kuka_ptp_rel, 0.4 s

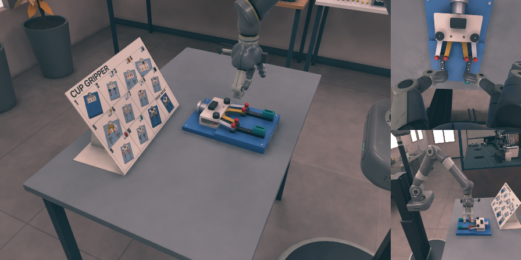R joints -9 29 -30 111 6 52 45, 540 -136 155, -1 0 -100, -2 -100 0, 30, tips 0 -28 157, 30 123 159, 0 25 160, -30 124 157. Torso joints 831. Base. Camera 280 821 750, 33 -72 -61, -91 -42 0

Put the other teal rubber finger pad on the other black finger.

END
